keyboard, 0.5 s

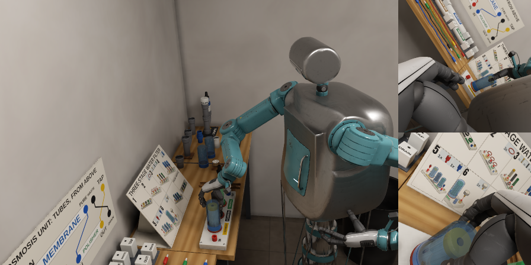R -25 869 1141, 0 100 0, -89 0 46, 58, tips 16 9 125, 24 82 125, 6 82 126. L 390 799 912, -39 -3 92, 87 -34 36, 96, tips 15 12 123, 21 -106 124, 4 -106 125. Base. Camera 1017, -4 42 91, 100 9 0

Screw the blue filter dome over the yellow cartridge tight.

R> r5 q53 z7 thumb -1 0 0 index 0 2 0 middle 0 2 0
